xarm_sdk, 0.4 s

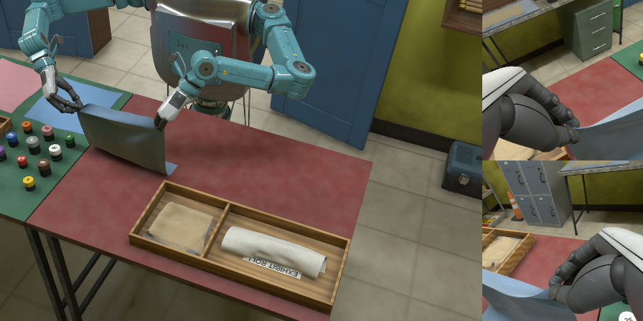R 581 -192 974, -19 76 -62, 98 11 -16, 0, tips 15 44 123, 21 54 125, 4 54 125. L 580 78 994, -12 -41 -91, -99 6 10, 0, tips 15 -39 125, 23 -50 126, 5 -49 126. Base. Camera 1621 640 2025, -68 -20 -70, -34 94 6
right.set_servo_cartesian([580.9, -192.1, 974.2, -165.3, -50.0, 85.0])
right.set_gripper_position(0)
right.move_thumb(15.4, 44.0, 122.7)
right.move_index(20.7, 54.2, 124.9)
right.move_middle(3.7, 53.8, 124.6)
left.set_servo_cartesian([580.4, 78.4, 994.2, 173.7, -24.3, -91.1])
left.set_gripper_position(0)
left.move_thumb(15.1, -39.0, 125.2)
left.move_index(23.0, -49.9, 125.5)
left.move_middle(4.8, -48.6, 125.7)
base.move(0.0, 0.0, 0.0)

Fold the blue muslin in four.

right.set_servo_cartesian([611.0, -191.9, 947.4, -168.7, -50.3, 87.4])
right.move_thumb(16.6, 53.8, 119.0)
right.move_index(20.8, 44.8, 121.1)
right.move_middle(4.1, 51.2, 123.3)
left.set_servo_cartesian([610.8, 78.3, 961.5, 175.5, -24.3, -92.0])
left.move_thumb(16.9, -57.6, 117.6)
left.move_index(19.9, -37.3, 119.9)
left.move_middle(4.9, -42.3, 122.4)
base.move(0.0, -0.2, 0.0)
